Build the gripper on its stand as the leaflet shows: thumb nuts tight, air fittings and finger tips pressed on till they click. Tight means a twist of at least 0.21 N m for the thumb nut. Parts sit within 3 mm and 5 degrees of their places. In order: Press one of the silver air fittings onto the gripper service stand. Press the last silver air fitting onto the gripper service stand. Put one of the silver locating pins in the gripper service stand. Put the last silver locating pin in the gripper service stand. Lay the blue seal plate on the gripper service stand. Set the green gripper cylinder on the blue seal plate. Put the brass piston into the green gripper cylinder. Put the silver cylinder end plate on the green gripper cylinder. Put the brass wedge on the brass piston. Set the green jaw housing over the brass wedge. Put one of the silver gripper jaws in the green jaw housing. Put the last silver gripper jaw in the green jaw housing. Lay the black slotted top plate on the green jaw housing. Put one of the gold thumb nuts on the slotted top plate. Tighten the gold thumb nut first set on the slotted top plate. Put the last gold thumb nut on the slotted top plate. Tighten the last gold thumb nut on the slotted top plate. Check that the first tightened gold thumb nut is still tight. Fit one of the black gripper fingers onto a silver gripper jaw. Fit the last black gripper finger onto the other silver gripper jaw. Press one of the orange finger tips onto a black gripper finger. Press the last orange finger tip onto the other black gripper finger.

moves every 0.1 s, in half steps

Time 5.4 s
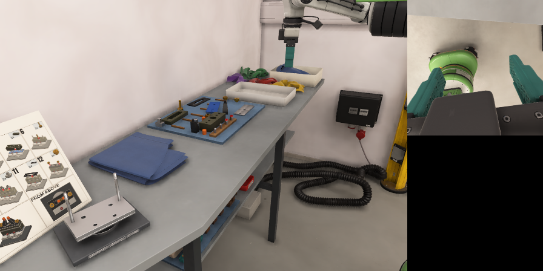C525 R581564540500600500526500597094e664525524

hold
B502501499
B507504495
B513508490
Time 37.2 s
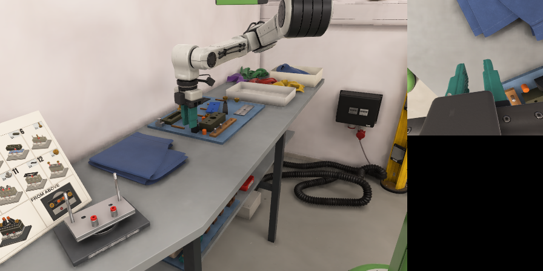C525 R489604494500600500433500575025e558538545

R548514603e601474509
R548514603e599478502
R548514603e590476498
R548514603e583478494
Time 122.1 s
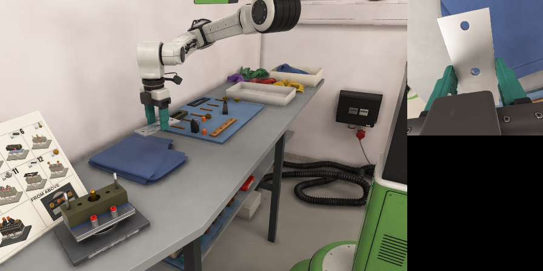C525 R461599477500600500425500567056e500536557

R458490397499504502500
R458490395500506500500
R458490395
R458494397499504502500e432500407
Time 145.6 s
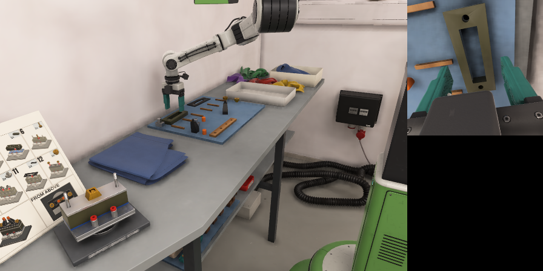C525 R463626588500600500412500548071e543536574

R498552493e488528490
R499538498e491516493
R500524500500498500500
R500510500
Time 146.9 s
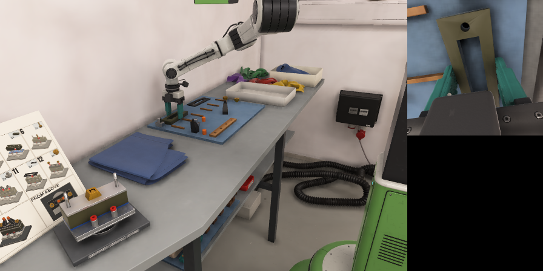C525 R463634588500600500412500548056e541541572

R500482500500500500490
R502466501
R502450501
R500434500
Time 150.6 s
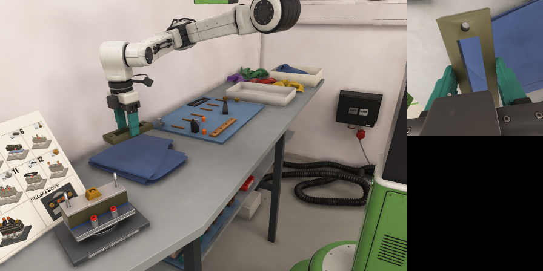C525 R441597462502600500426501567056e482534540

R482490391499506502500e443502414
R482492391498506501500e448500411
R482492391498506499500
R482492393500506500500
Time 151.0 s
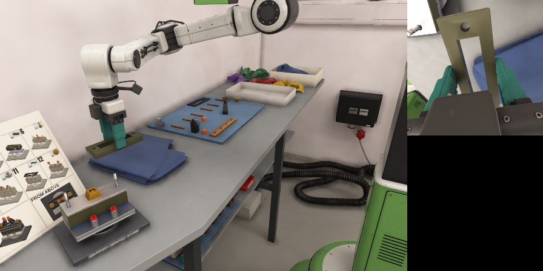C525 R437595438502600500429501570056e470535521

R484496392500506500500
R484498394e471498396
R483498396499504502500e476492398
R484500402499506502500e483490404
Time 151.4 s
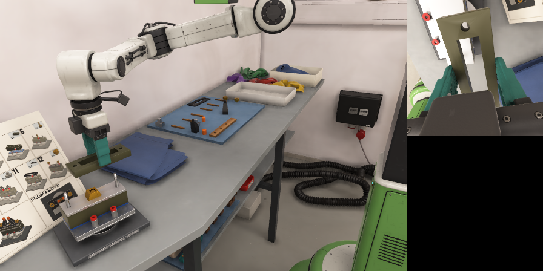C525 R434595416502600500432501573056e464534499

R487504413
R489508441500504500500
R493510467
R495506488
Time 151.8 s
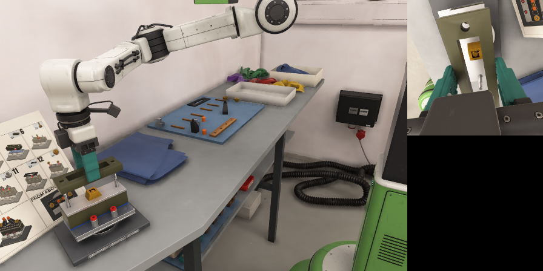C525 R432598404502600500434501575056e463534485

hold
hold
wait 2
R502504501
R502510501
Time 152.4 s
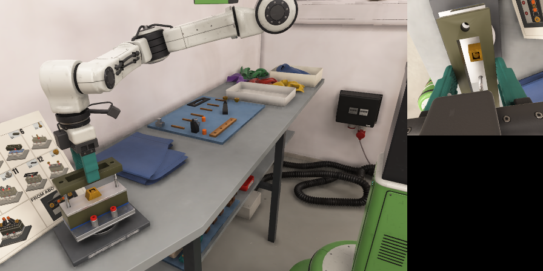C525 R432598404502600500433501575056e463535484

R502512501
R500512500
R500512500
R502514501
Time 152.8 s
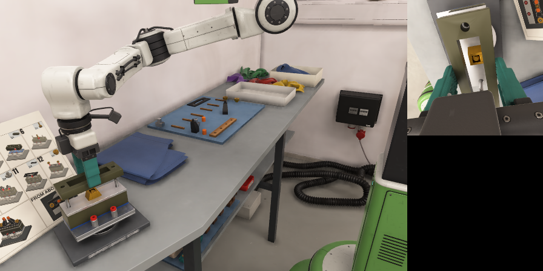C525 R432601404502600500433501575056e463537484

R502520501
R500528500
R500534500
R500534500e505514497
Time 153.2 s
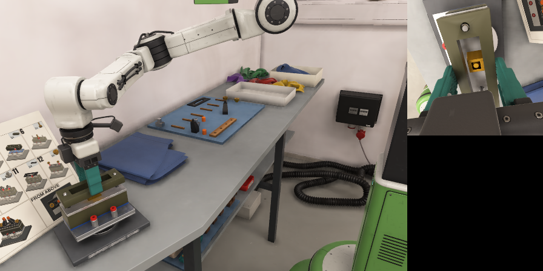C525 R432607404502600500433501575056e464540483

R502528501e504508501
R502532501498500499500
hold
hold
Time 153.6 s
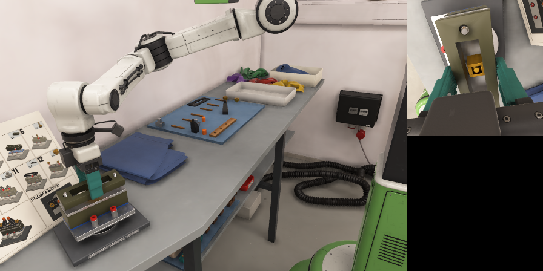C525 R432609404500600500434500575057e464541483

hold
hold
R501506502
R501494502
R502478501
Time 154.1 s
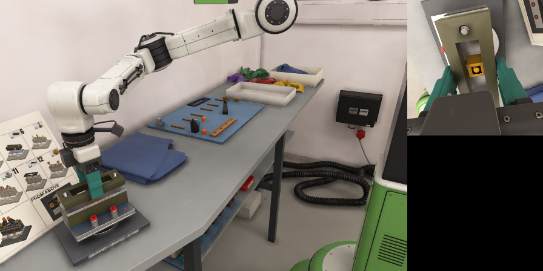C525 R432609404501600499434501575057e464541484

R500460500
R500454500
R500456500
R502462501e493476502
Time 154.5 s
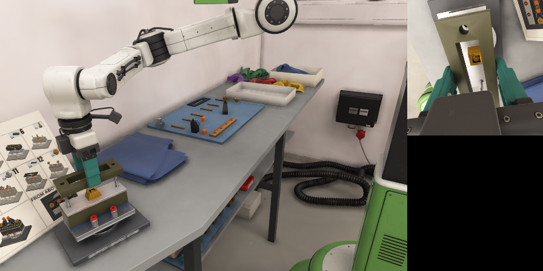C525 R432600404501600499434501575057e463537485

R501472502
R501484502
hold
hold
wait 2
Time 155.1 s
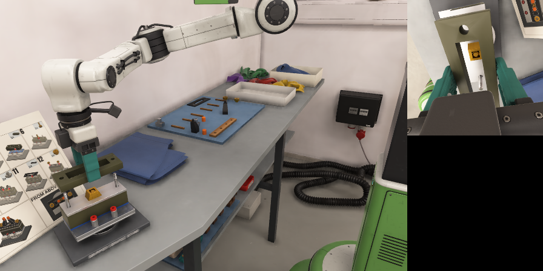C525 R432597405501600499434501575057e463535485

R501506498
R499514498501500498500
R499518498
R498516499500502500500
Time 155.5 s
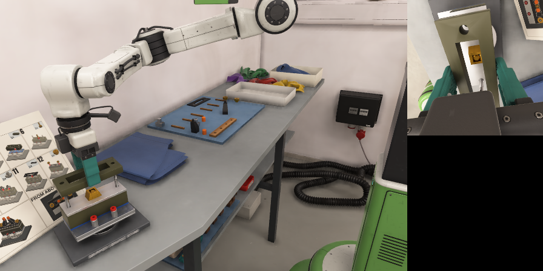C525 R432601404502600500434502575057e463536484

R500512500
R499510502
R499508502
R500508500
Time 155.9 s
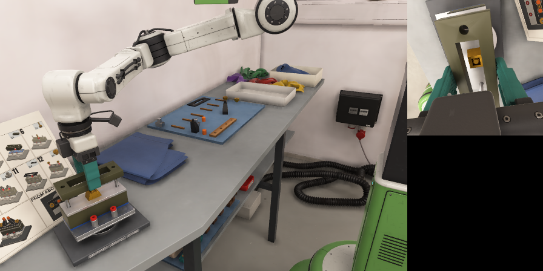C525 R431603404502600499434502575057e463538484

R500508500
R502510501
hold
R500498500
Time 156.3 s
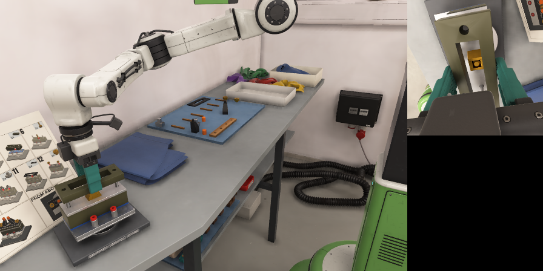C525 R432605404502600500434502575057e464539484

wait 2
R500510500
R500524500
R500534500e504512495
R500534500e504512495
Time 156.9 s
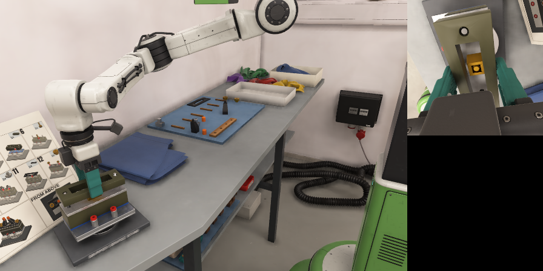C525 R432609404502600499434502575057e464541483

R500528500e504512495
R502530501e505516497
Re504514499
R504522501
